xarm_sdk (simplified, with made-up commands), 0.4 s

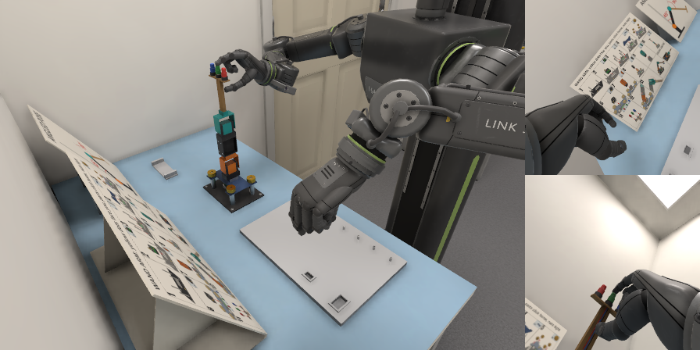R 515 -76 319, 89 37 -25, 23 10 97, 33, tips 13 10 104, 12 76 105, 5 37 62, -8 33 55, -18 33 50. L 472 338 214, 0 0 -100, -100 0 0, 14, tips 13 -21 105, 13 -58 105, 6 -36 62, -8 -34 56, -18 -33 50. Base. Camera 634 656 557, -21 -79 -57, -96 29 -4
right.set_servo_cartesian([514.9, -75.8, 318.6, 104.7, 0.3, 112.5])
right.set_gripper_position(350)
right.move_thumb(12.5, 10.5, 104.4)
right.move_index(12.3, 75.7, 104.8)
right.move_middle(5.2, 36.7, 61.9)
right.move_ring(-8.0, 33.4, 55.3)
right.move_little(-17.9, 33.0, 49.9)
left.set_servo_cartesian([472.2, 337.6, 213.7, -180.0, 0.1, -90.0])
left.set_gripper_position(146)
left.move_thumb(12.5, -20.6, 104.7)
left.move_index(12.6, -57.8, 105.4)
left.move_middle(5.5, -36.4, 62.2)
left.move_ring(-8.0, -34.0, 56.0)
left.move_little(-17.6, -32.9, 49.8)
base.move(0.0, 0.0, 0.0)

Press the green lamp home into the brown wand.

right.set_servo_cartesian([515.5, -76.0, 305.6, 105.0, 0.3, 112.5])
right.set_gripper_position(228)
right.move_index(12.7, 61.1, 105.0)
right.move_middle(5.3, 36.6, 61.7)
right.move_ring(-8.1, 33.5, 54.6)
right.move_little(-17.3, 33.1, 49.2)
left.set_servo_cartesian([472.9, 337.6, 213.3, -180.0, 0.1, -90.0])
left.set_gripper_position(144)
left.move_thumb(12.4, -20.7, 104.6)
left.move_index(13.1, -58.1, 105.5)
left.move_middle(5.5, -36.3, 61.7)
left.move_ring(-8.0, -33.6, 55.2)
left.move_little(-17.4, -32.9, 49.9)
